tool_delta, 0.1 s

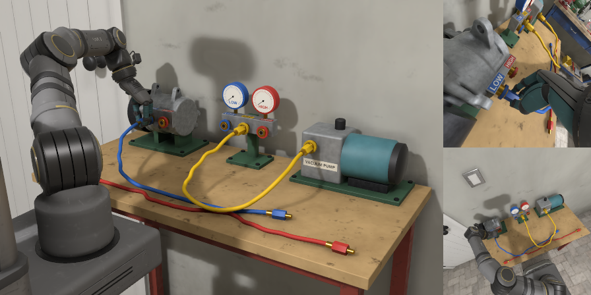R -223 411 1344, -10 96 26, 72 25 -65, 9, tips 8 31 103, 18 53 107, 0 53 107. Base. Camera 513, -1 35 94, 100 2 0

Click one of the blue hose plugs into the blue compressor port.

R498503500500500499491t510536478i498466481m505480490 B500500500
